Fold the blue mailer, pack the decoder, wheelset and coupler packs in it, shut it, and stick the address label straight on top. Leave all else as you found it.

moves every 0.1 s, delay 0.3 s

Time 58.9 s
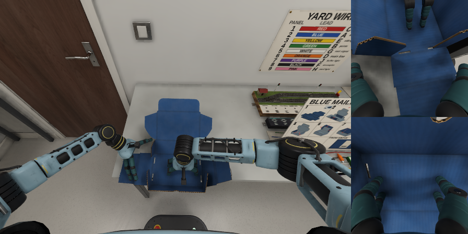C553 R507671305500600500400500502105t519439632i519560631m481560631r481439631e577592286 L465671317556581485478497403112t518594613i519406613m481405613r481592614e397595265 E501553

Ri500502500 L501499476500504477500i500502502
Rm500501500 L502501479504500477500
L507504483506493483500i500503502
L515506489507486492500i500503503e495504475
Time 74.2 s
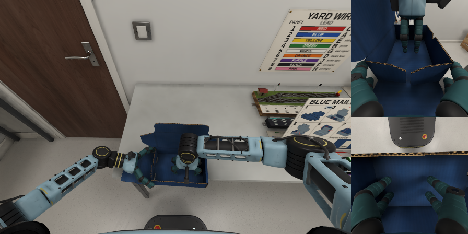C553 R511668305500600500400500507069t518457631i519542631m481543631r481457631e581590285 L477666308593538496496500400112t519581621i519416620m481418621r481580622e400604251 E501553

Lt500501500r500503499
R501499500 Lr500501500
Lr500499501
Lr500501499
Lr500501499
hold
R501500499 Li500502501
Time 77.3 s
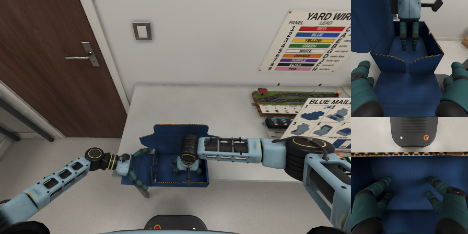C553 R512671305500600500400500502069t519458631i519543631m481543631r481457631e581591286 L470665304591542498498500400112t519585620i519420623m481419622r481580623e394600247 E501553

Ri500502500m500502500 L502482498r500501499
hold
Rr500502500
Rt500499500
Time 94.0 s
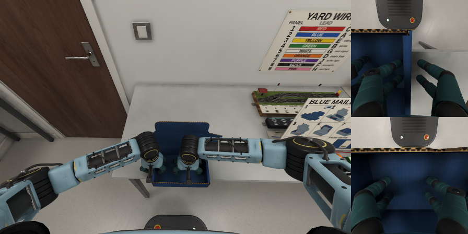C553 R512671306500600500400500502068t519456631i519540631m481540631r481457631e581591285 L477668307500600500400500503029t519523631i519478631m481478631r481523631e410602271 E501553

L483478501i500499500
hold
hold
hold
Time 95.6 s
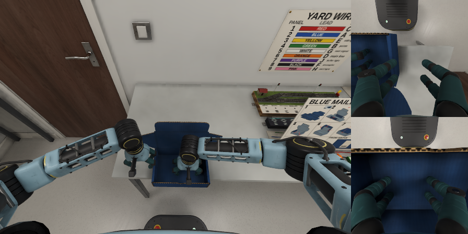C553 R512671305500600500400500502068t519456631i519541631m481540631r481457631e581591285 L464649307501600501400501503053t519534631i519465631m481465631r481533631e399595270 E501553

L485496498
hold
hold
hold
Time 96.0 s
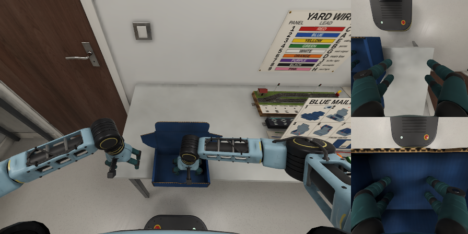C553 R512671306500600500400500502068t519456631i519540631m481540631r481457631e581591285 L451647305501600501400501503069t519543631i519457631m481458631r481542631e388587263 E501553

R499496505506500501500
R496488510512500500500
R490487515519500500500t500501500
R486492514522500500500i500501500m500502500r500499500
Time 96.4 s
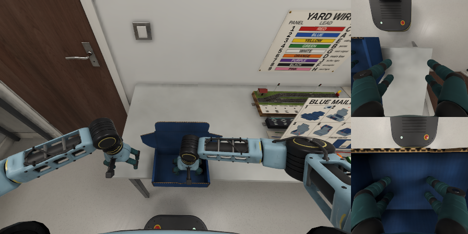C553 R512671306500600500400500502068t519456631i519541631m481540631r481457631e581591285 L450647305500600500400500503069t519543631i519457631m481457631r481543631e387586263 E501553

R484496515524500500500i500501500
R484497518523500500500
R490497522516500500500
R496499525
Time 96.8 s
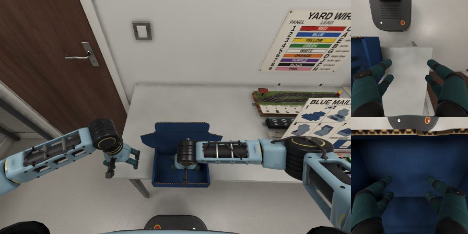C553 R509668310501598521400500502068t519457631i519542631m481542631r481457631e580590285 L450647305500600500400500503069t519543631i519457631m481457631r481543631e387586262 E501553

R501500528
R502500528
R501499526
R501499524500501501500
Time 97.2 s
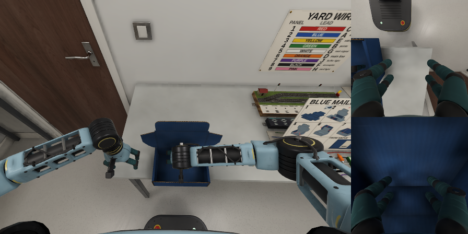C553 R506667319501593537400500503069t519457631i519543631m481543631r481457631e577592286 L450647305500600500400500503069t519543631i519457631m481457631r481543631e387586262 E501553

R501501531502501501500e491494507
R502502534
R501496510497500500500
R501485479488500500500
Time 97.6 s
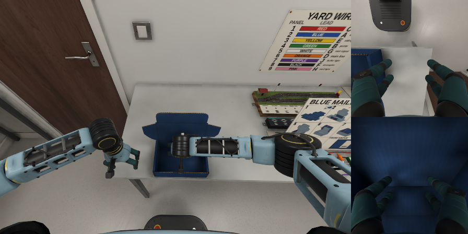C553 R506667328501593537400500503069t519457631i519543631m481543631r481457631e575590288 L450647305500600500400500503069t519543631i519457631m481457631r481543631e387586262 E501553

R507466463482500500500
R516452464479500501500
R533451473481500501500
R549461480484500500500
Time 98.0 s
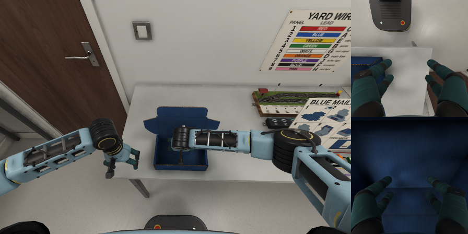C553 R506665329501595531400500504069t519457631i519543631m481543631r481457631e574588289 L450647305500600500400500503069t519543631i519457631m481457631r481543631e387586262 E501553

R562475487488500500500
R569487492492500500500e553479478
R572494495494500499500
R572497496496500499500
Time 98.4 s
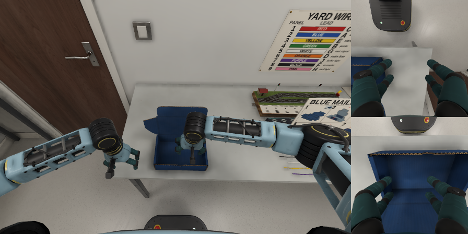C553 R517650320500599511400499504069t519457631i519543631m481543631r481457631e586582288 L450647305501600500400501503069t519543631i519457631m481457631r481543631e387586262 E501553

R571497497496500499500
R571498497496500500500
R571498497496500500500
R567499497497500499500
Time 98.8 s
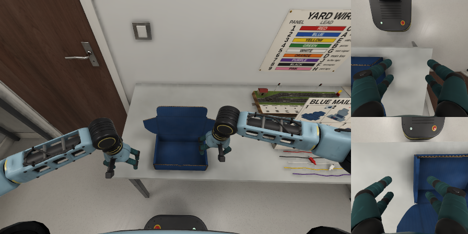C553 R541648319500600505400499503069t519457631i519543631m481543631r481457631e603575279 L450646305500600500400500503069t519543631i519457631m481457631r481543631e387586262 E501553

R547499498498500499500
R524499499
hold
hold
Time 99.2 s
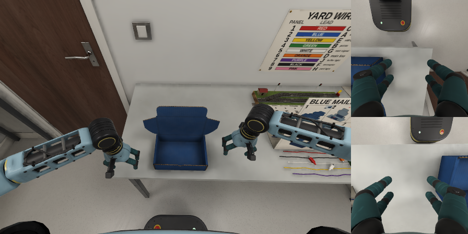C553 R564647318499600501400499503069t519457631i519543631m481543631r481457631e615569267 L450646305500600500400500503069t519543631i519457631m481457631r481543631e386586262 E501553

hold
hold
hold
hold
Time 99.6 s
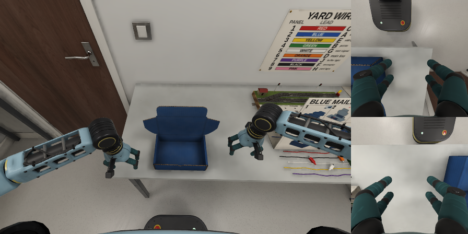C553 R568647318500600500400500503069t519457631i519543631m481543631r481457631e617567264 L450646305500600500400500503069t519543631i519457631m481457631r481543631e387586262 E501553

hold
R499500499
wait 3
B500499500
B500496500
B500491500
B500485500
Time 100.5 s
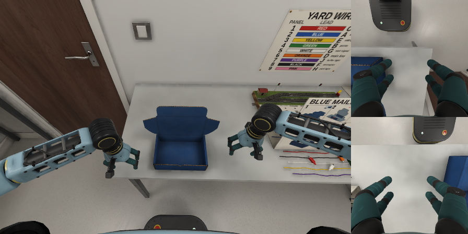C553 R568647318500600500400500503069t519457631i519543631m481543631r481457631e617567264 L450646305500600500400500503069t519543631i519457631m481457631r481543631e387586262 E501553

B500480500
B500475499
B500471499
B500467500
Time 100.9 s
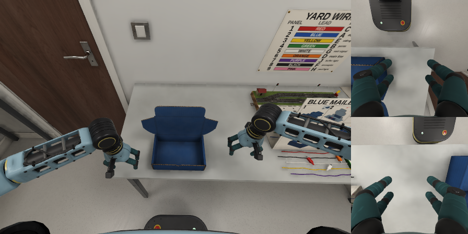C553 R568647318500600500400500503069t519457631i519543631m481543631r481457631e618567264 L451647305501600500400501503069t519543631i519457631m481457631r481543631e388586262 E501553

B500462500
B500457499
B499454499
B499450500
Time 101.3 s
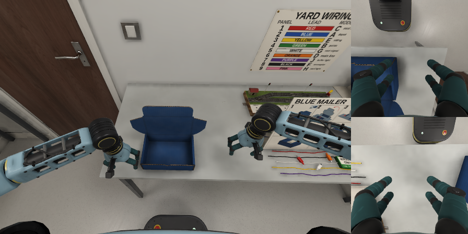C553 R568647318500600500400500503069t519457631i519543631m481543631r481457631e618567264 L450646305500600500400500503069t519543631i519457631m481457631r481543631e387586262 E501553

R501499498 B500446500
B500443499
B500440499
B500437499
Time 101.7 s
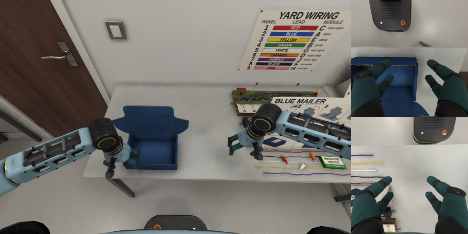C553 R568647318500600500400500503069t519457631i519543631m481543631r481457631e617567264 L450647305500600500400500503069t519543631i519457631m481457631r481543631e387586262 E501553

B500435499
B499433499
B499431499
B500430499
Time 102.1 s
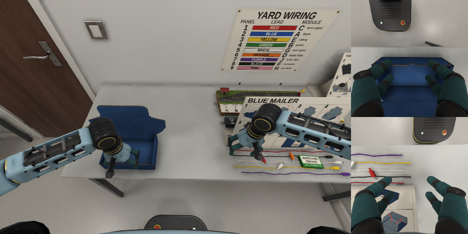C553 R568647318500600500400500503069t519457631i519543631m481543631r481457631e618567264 L450647305500600500400500503069t519543631i519457631m481457631r481543631e387586262 E501553

B500429499
B500428499
B500428499
B500428499
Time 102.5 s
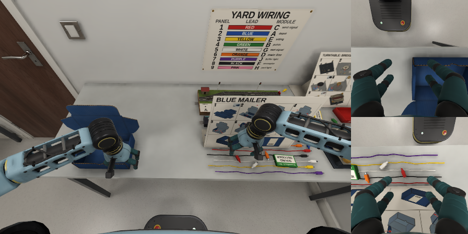C553 R568647318500600500400500503069t519457631i519543631m481543631r481457631e617567264 L450646305500600500400500503069t519543631i519457631m481457631r481543631e387586262 E501553

B499428499
B499429499
B500430499
B500431499
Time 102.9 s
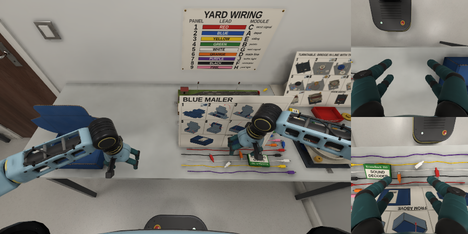C553 R568647318500600500400500503069t519457631i519543631m481543631r481457631e617567264 L450646305500600500400500503069t519543631i519457631m481457631r481543631e387586262 E501553

B500433499
B500436500
B500438500
B499441499
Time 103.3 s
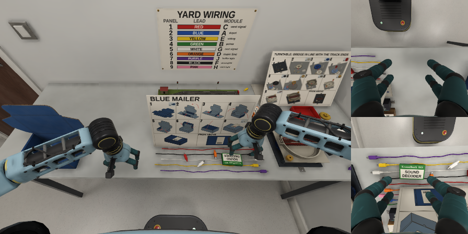C553 R568647318500600500400500503069t519457631i519543631m481543631r481457631e617567264 L450646305500600500400500503069t519543631i519457631m481457631r481543631e386586262 E501553

B499444499
B500447499
B500450499
B500454499
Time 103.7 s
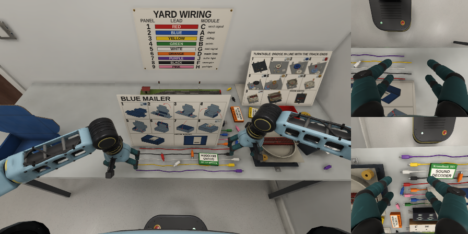C553 R568647318500600500400500503069t519457631i519543631m481543631r481457631e617567264 L450646305500600500400500503069t519543631i519457631m481457631r481543631e386586262 E501553

B500459500
L498500499500500500500 B500463500
B500467500
B500472500
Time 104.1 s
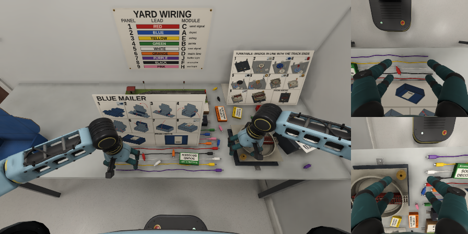C553 R568647318500600500400500503069t519457631i519543631m481543631r481457631e617567264 L450646305500600500400500503069t519543631i519457631m481457631r481543631e386586262 E501553

B500477499
B500482499
B500487500
B500492500
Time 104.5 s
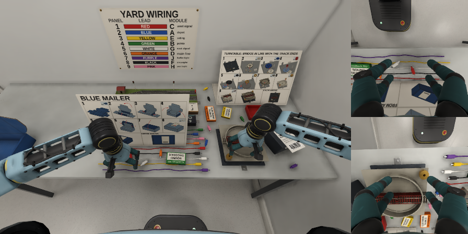C553 R568647318500600500400500503069t519457631i519543631m481543631r481457631e617567264 L450646305500600500400500503069t519543631i519457631m481457631r481543631e386586262 E501553

hold
hold
hold
R499499506500502500500 L506501496500508500500
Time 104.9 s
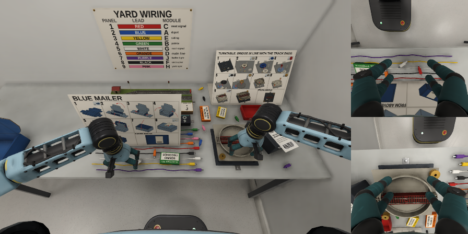C553 R567647318500600500400500503069t519457631i519543631m481543631r481457631e617567264 L450646305500600500400500503069t519543631i519457631m481457631r481543631e386586262 E501553

R499499512500503500500 L515501493500516500500
R499499518500505500500 L521502491500523500500
R499500519500505500500t500499500 L522502491500524500500t500501500i500499500m500499500r500501500
R498499520500505500500 L521503491500524500500
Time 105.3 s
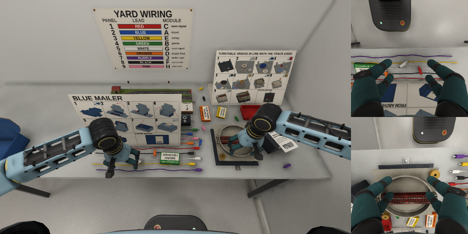C553 R568647318500600500400500504069t519457631i519543631m481543631r481457631e617567265 L451647305500600500400500505069t519543631i519457631m481457631r481543631e387586262 E501553

R498499519501505500500 L521502490500524500500t500502500i500498500m500498500r500502500
R498499519501505500500 L521502490500525500500
R498499519501505500500 L521502490500525500500
R498499519500505500500 L522502490500524499500
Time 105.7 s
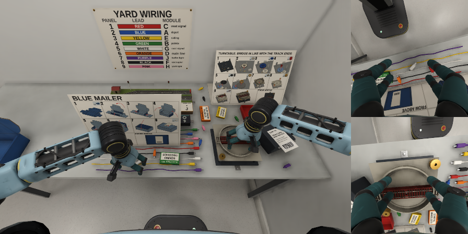C553 R567647325500600500400500509070t519457631i519543631m481543631r481457631e614569269 L457648302500600500405500532070t519543631i519457631m481457631r481543631e390589265 E501553

R498499519500505499500i500501500 L522502490500524499500t500501500i500499500m500499500r500501500
R498499519501505499500 L521503490500524500500
R498499520501505500500 L521503490500524500500
R498499519501505500500 L521502491500524500500
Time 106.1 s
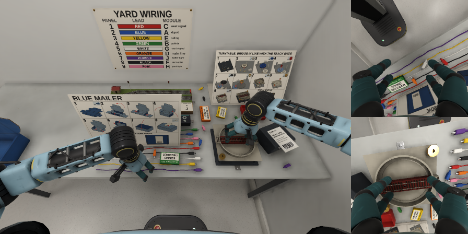C553 R567647332500600500401500515070t519457631i519543631m481543631r481457631e611570273 L465648299500600500418500558073t518545631i519455631m481456631r481545631e395591269 E501553

R498499519500505500500 L521502490500524500500t500501500i500499500m500499500r500501500
R499499519501505500500 L521502490500525500500
R499499519501505500500m500501500r500499500 L521502490500525499500i500498500m500498500r500502500
R498499519501505500500 L521503490500524499500r500501500
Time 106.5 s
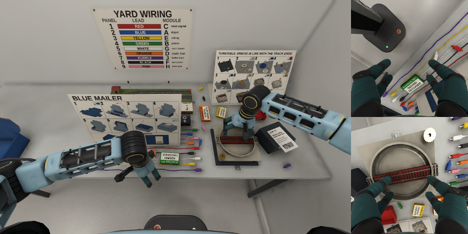C553 R566647339500600500402500521070t519457631i519543631m481543631r481457631e607571277 L472649296500600500438500579074t518545631i519455631m481455631r481545631e400594272 E501553

R498499519500505499500 L521503491500524500500t500501500r500501500
R498499519500505499500 L521503490500524500500r500501500
R497499519501505500500 L522502491500524500500t500501500i500499500m500499500
R497499519501505500500 L521502490500524499500r500501500
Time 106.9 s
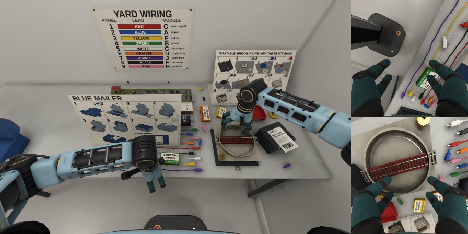C553 R566647345500600500404500527070t519457631i519543631m481543631r481456631e603572281 L480650292500600500464500593076t518546631i519454631m481454631r481546631e405595275 E501553

R498499518501505500500 L520502490500523500500
R499499512 L514501493500516500500
hold
L502499498500503499500
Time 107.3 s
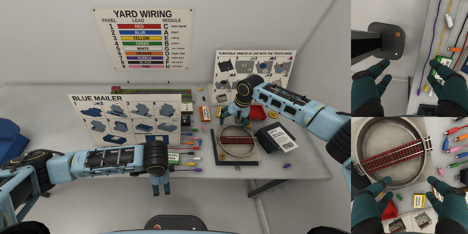C553 R565647352500600500406500533070t519457631i519543631m481544631r481456631e598573285 L487651289500600500492500600078t518547631i519453631m481453631r481547631e411596279 E501553

hold
hold
L499500499
B503499500
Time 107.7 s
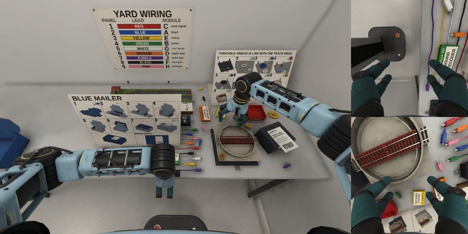C553 R565647356500600500406500535070t519457631i519543631m481544631r481456631e595573287 L491652288500600500506500600078t518547631i519453631m481453631r481547631e415597281 E501553

B512499500
B525498501
B536498502
B543497502
